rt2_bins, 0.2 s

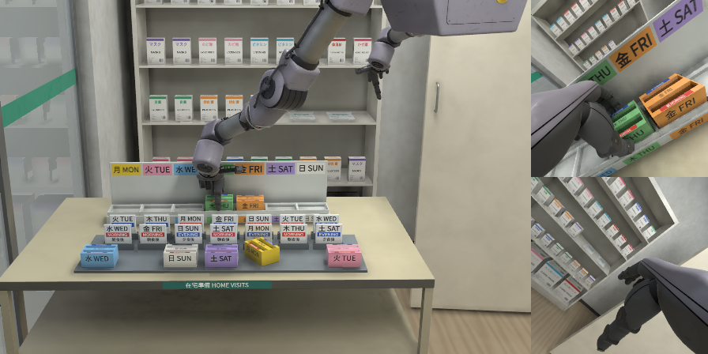R 768 -443 308, 25 -39 -89, 82 -40 41, 96, tips 15 -12 123, 26 105 124, 5 106 125, -16 106 122, -40 102 103. L 564 304 66, 16 -13 -98, -87 46 -20, 53, tips 15 -12 125, 23 -80 126, 5 -80 126, -12 -43 55, -28 -40 51. Base. Camera -1065 1106 700, 82 -49 -30, -51 -86 0

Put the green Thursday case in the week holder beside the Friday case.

0 128 128 128 128 128 128 0 128 128 128 128 128 128 128 128 128 128 128 128 128 128 128 128 128 134 128 128 128 113 128 128 128 128 127 128 128 127 128 128 128 128 128 128 128 128 128 128
